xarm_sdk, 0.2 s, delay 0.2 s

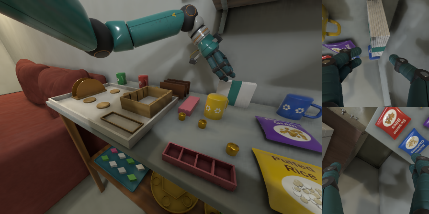R 426 -276 222, -1 0 -100, 64 77 -1, 126, tips 0 -75 146, 12 74 147, -12 74 147. L 624 165 123, 27 -66 -70, 96 21 17, 52, tips 0 35 145, 12 -34 147, -12 -34 147. Base. Head 44 28. Camera 166 63 193, 64 61 -47, 69 -72 0
right.set_servo_cartesian([426.2, -276.0, 221.5, -179.5, -0.3, 140.6])
right.set_gripper_position(850)
right.move_thumb(0.0, -74.9, 145.6)
right.move_index(11.5, 73.7, 146.7)
right.move_middle(-11.5, 73.7, 146.7)
left.set_servo_cartesian([623.6, 165.1, 122.8, 166.1, 44.0, 92.6])
left.set_gripper_position(350)
left.move_thumb(0.0, 34.9, 145.3)
left.move_index(11.5, -33.6, 146.9)
left.move_middle(-11.5, -34.5, 147.0)
base.move(0.0, 0.0, 0.0)
head.move(43.9, 28.0)

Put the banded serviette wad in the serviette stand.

right.set_servo_cartesian([426.4, -276.0, 221.3, -179.5, -0.3, 140.5])
right.move_index(11.5, 73.6, 146.8)
right.move_middle(-11.5, 73.6, 146.8)
left.set_servo_cartesian([636.8, 167.6, 86.0, 166.1, 44.0, 92.1])
left.move_thumb(0.0, 35.3, 145.3)
left.move_index(11.5, -33.9, 147.2)
left.move_middle(-11.5, -34.6, 146.8)
